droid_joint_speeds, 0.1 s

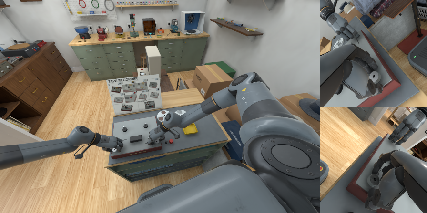R joints 68 59 -120 99 -25 12 78, 408 -102 68, -1 -1 -100, 6 100 -1, 20, tips 17 21 107, 26 72 109, 6 44 74, -13 40 66. L joints 70 62 -118 90 -25 33 63, 437 159 84, 1 0 -100, 21 98 0, 35, tips 17 -21 123, 26 -73 125, 6 -73 125, -15 -73 121. Torso joints 830. Base. Head -19 49. Camera 124 -27 752, 62 -22 -75, -33 -94 0

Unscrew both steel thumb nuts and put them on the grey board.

[-0.45, 0.21, 0.16, 0.76, 0.47, -2.03, 0.80, 0.79, 0.000, 0.000, 0.000, 0.000, 0.000, 0.000, 0.000, 0.000, 0.000, 0.000, 0.000, 0.000, 0.19, -0.71, -0.06, -0.83, -0.52, 1.36, -1.10, 0.63, 0.000, 0.000, 0.000, 0.000, 0.000, 0.000, 0.000, 0.000, 0.000, 0.000, 0.000, 0.000, 0.000, 0.000, 0.000, 0.00, 0.00, 0.00]
